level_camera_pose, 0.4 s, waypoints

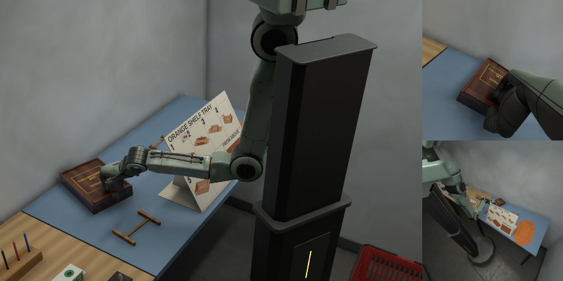R -337 1056 1282, -12 99 2, -64 -10 76, 12, tips 22 33 129, 23 77 130, 8 52 89, -13 49 79. Base. Camera 1093, 1 54 84, 100 -2 0
R416764570488599502436490576012t500500500i500500500m500500500r500500500 B500500500

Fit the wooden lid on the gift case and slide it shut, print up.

R416762570488599502436490576010t500503499i500499500r500500499
